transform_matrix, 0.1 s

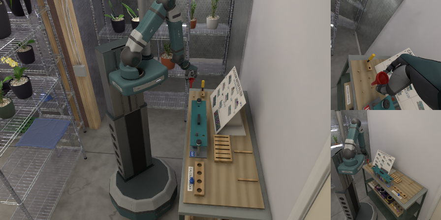R 85 423 240, 0 2 -100, 10 100 2, 23, tips 15 20 124, 15 72 126, 7 44 64. Base. Camera 1233 -620 1236, -63 45 -63, 60 80 -3
matrix: -0.995 0.098 0.000 0.085 0.098 0.995 0.015 0.423 0.002 0.015 -1.000 0.240; gripper: 0.023; thumb: 0.015 0.020 0.124; index: 0.015 0.072 0.126; middle: 0.007 0.044 0.064
base: 0.000 0.000 0.000

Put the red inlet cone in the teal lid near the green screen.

gripper: 0.008; thumb: 0.016 0.027 0.124; index: 0.016 0.064 0.125
base: 0.000 0.000 -0.042
